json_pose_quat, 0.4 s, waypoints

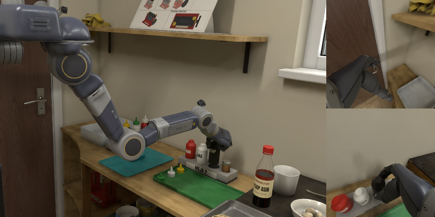R 700 -301 130, 35 45 -82, 78 -63 -1, 39, tips 15 18 124, 23 73 126, 6 72 125, -10 42 56, -22 42 51. L 437 458 462, 47 -7 -88, -14 -99 0, 96, tips 15 12 123, 21 -106 124, 4 -106 125, -13 -107 122, -28 -104 102. Base. Camera -383 -975 602, 72 65 -25, 68 -73 5
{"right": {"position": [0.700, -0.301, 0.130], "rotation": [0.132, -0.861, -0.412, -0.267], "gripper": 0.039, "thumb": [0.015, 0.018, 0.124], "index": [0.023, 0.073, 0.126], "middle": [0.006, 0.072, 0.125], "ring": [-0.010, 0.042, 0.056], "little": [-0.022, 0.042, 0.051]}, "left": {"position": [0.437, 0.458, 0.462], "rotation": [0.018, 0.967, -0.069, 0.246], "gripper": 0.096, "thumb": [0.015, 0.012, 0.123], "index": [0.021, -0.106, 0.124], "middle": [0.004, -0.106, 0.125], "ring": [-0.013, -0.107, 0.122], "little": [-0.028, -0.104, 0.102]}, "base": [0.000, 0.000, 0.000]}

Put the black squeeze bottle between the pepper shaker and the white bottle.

{"right": {"position": [0.704, -0.300, 0.124], "rotation": [0.129, -0.860, -0.412, -0.271], "gripper": 0.025, "thumb": [0.016, 0.032, 0.122], "index": [0.023, 0.065, 0.124], "middle": [0.006, 0.066, 0.124], "little": [-0.021, 0.041, 0.052]}, "left": {"position": [0.436, 0.458, 0.463]}}
